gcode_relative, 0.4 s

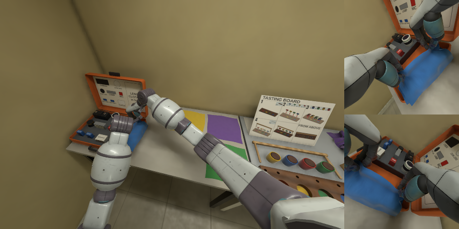R 730 204 902, -1 -1 -100, 39 92 -1, 0, tips 22 54 150, 30 69 155, 6 67 151. L 577 260 909, -1 0 -100, -65 -76 0, 0, tips 23 -55 150, 29 -74 154, 6 -67 153. Base. Head -5 45. Camera 143 -7 1524, 70 -6 -71, -9 -100 0

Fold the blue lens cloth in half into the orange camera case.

T1 G91 G1 X3.7 Y5.0 Z-5.9 A0.0 B0.0 C-0.8 S0.0
T2 G91 G1 X3.0 Y2.8 Z-6.8 A0.0 B0.0 C-0.5 S0.0
